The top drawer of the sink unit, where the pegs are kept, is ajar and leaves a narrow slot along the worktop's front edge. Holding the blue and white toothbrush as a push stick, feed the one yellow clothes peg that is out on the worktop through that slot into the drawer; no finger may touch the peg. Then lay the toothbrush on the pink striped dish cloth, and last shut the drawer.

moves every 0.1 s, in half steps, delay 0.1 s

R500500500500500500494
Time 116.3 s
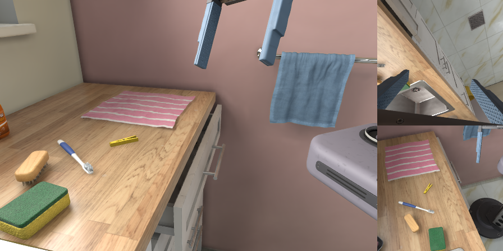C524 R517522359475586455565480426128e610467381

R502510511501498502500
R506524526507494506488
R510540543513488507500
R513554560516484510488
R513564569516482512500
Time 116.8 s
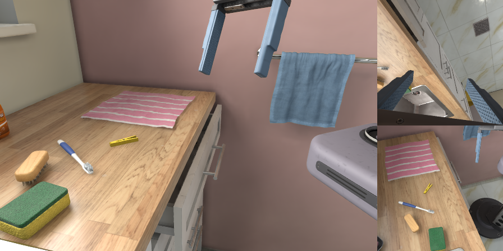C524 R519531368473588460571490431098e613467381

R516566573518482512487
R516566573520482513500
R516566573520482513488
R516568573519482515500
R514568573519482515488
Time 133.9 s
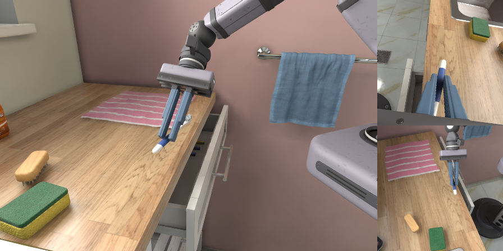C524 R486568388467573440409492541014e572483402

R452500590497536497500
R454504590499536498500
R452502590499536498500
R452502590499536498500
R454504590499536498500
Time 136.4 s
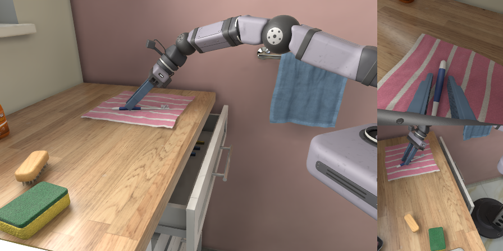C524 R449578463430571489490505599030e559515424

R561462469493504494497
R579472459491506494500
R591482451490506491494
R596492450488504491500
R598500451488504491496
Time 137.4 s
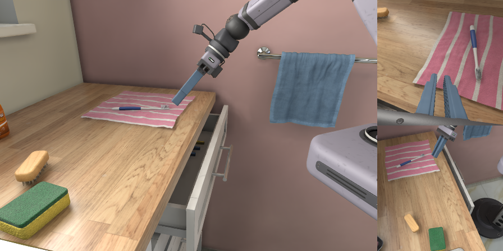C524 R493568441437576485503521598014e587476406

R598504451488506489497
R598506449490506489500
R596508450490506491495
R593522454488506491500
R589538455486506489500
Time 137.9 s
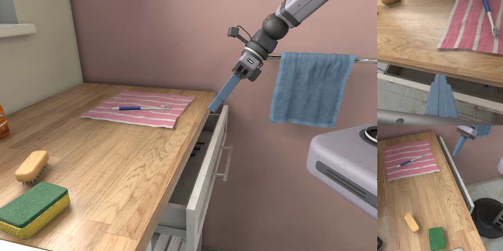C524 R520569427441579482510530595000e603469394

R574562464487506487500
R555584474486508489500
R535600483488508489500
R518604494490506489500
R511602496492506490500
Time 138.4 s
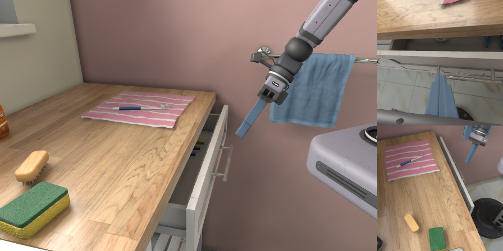C524 R537588418447581476520540590000e602469397

R508598500494508492500
R504586501495504495500
R495574503499502498500
R483554504
R470532507
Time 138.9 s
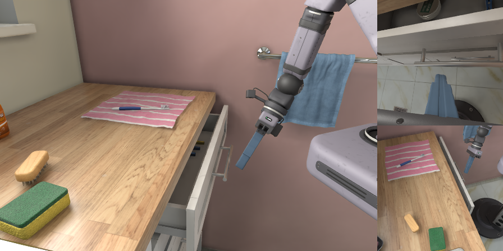C524 R538614418451583473526544586000e586483419

R463514510
R459504509
R457500510
R452498511
R455498510
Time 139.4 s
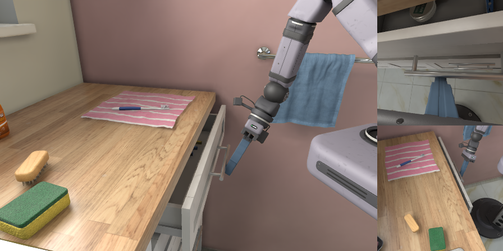C524 R529617420451583474527543586000e581486419

R458498511
R457498510
R457498510
R459498509
R465500508
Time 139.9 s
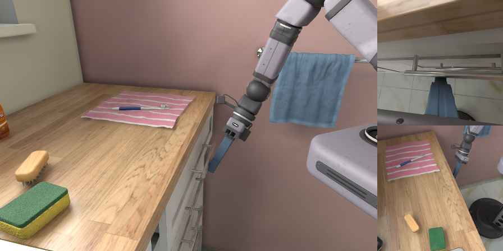C524 R517617423451583474527543586000e576489419

R472500508
R478500507
R483500504
R485500503
R489500502
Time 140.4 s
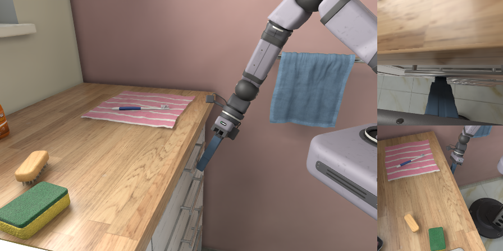C524 R509617425451583474527543586000e572492419

hold
hold
R507492497500500500510
R524482493500500500511
R541472491
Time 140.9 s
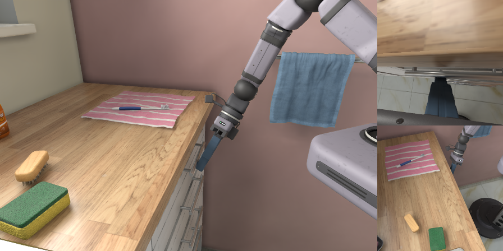C524 R510616425451583474527543586000e574490418

R543462492500500500520
R532444493501500496500
R524426493503500495509
R520414494504500493500
R515408497502500492509
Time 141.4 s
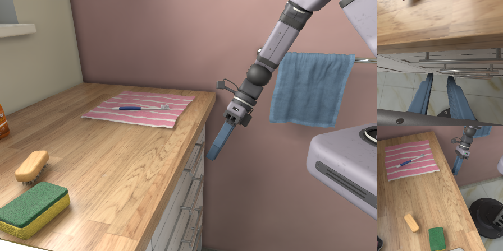C524 R519603423452584475527541587029e583480411

R513406499502498492500
R513406499502498492508
R513412497504500493500
R511420498503500495504
R506438499501500496500
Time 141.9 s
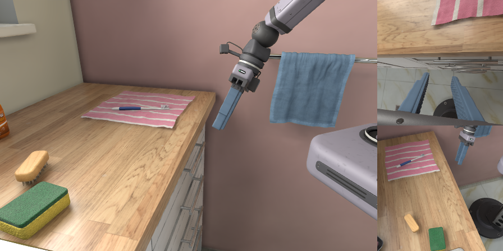C524 R522578422458588478530537588046e598470396

R504458499
R502480499500500498500
hold
R498500500
hold
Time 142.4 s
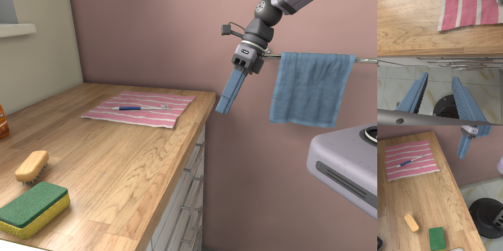C524 R524568422460589479531535589050e602468392

R500500500
hold
hold
hold
hold
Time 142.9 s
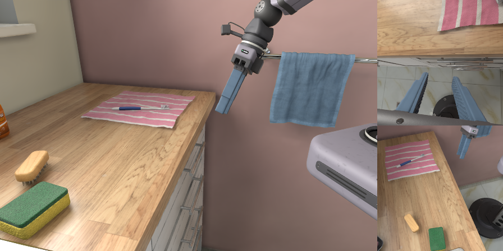C524 R523568422460589479531535589050e602468392

hold
hold
hold
hold
hold
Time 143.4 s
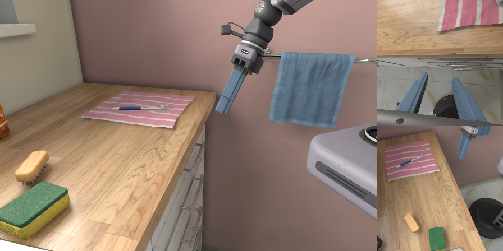C524 R523568422460589479531535589050e602468392

done
